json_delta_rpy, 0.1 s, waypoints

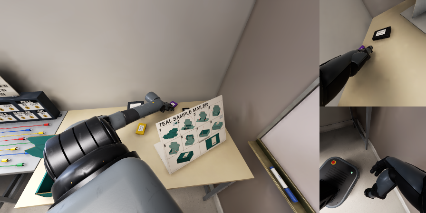R 195 -286 726, -52 22 -83, 85 3 -53, 52, tips 17 12 124, 27 80 125, 6 81 125, -16 81 121. L 520 518 872, -9 -1 -100, -99 -11 9, 30, tips 58 -103 74, 33 -143 97, 6 -155 99, -22 -144 97. Base. Head 50 45. Camera 102 62 1576, 45 54 -71, 77 -64 0

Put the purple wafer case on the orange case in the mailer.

{"right": {"position": {"x": 0.8, "y": 0.3, "z": -0.4}, "rotation": {"roll": -0.1, "pitch": 0.0, "yaw": 0.1}, "grip": 0.53, "thumb": {"thumb_x": 0.0, "thumb_y": 0.1, "thumb_z": 0.0}, "index": {"index_x": -0.3, "index_y": -1.3, "index_z": 0.0}, "middle": {"middle_x": 0.0, "middle_y": -0.4, "middle_z": 0.0}, "ring": {"ring_x": 0.3, "ring_y": -1.3, "ring_z": 0.0}}, "left": {"position": {"x": -23.7, "y": -12.7, "z": 0.0}, "rotation": {"roll": -0.2, "pitch": 0.0, "yaw": -0.5}, "grip": 0.29, "index": {"index_x": 0.4, "index_y": -0.1, "index_z": 0.1}, "middle": {"middle_x": 0.0, "middle_y": 3.5, "middle_z": 3.9}, "ring": {"ring_x": -0.1, "ring_y": -0.1, "ring_z": -0.2}}, "head": {"pan": -0.5, "tilt": 0.0}}
